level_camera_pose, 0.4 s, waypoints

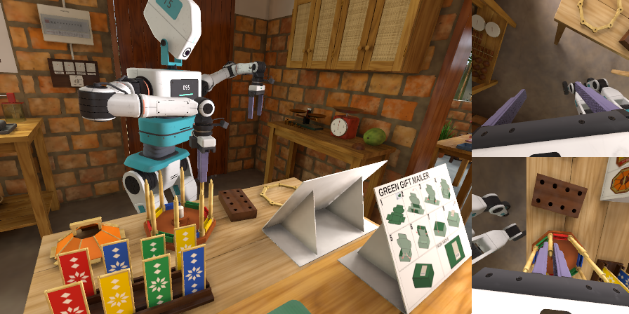R -102 379 782, 0 100 0, 44 0 -90, 13. L 124 238 1358, 0 100 0, -44 0 -90, 128. Base. Camera 538, 2 35 94, 100 -6 0
R474595446500600500544500410013 L531559590500600500456500410128 B500500500

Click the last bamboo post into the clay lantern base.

R474597446500600500544500410000
